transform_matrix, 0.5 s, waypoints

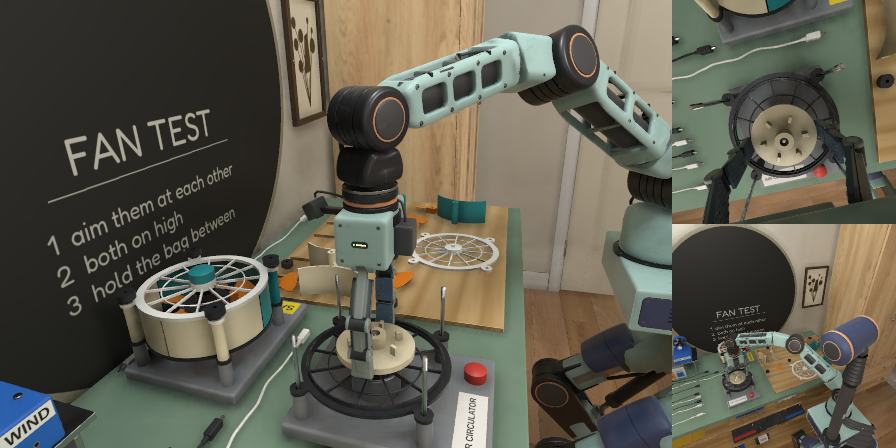R 461 471 98, 0 1 -100, 2 -100 -1, 101. Base. Camera 321 929 442, 35 -87 -36, -94 -35 -6
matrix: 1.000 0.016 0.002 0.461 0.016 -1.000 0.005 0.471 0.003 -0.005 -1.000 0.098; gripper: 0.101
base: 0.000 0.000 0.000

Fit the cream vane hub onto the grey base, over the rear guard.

matrix: 1.000 0.016 0.003 0.461 0.016 -1.000 0.006 0.471 0.003 -0.006 -1.000 0.088; gripper: 0.092
